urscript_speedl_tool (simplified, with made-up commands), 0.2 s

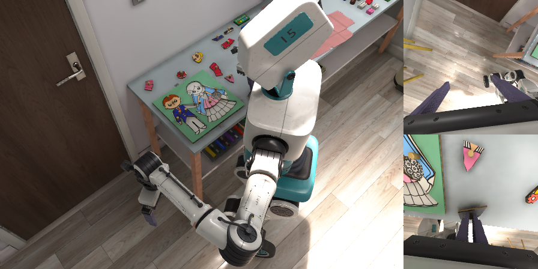R 230 1266 1087, 22 94 -26, 77 0 64, 10. L -156 1038 410, 0 100 0, 28 0 96, 128. Base. Camera 1304, -2 84 54, 100 2 0

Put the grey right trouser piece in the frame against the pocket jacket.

right: speedl(in_tool([-0.030, -0.018, -0.099, -0.04, -0.01, -0.07]), a=5)
right: rq_move(255)
left: speedl(in_tool([0.000, 0.000, 0.000, 0.00, 0.00, 0.00]), a=5)
left: rq_move(0)
set_base([0.000, 0.000, 0.00])
